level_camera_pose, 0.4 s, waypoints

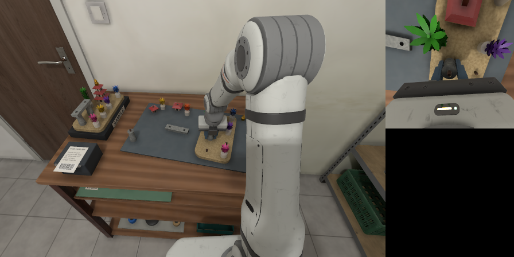R 79 604 556, 0 98 21, 100 0 -1, 28. Camera 651, 0 71 71, 100 0 0
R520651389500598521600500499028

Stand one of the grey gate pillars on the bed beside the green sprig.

R520651389500598521600500499041
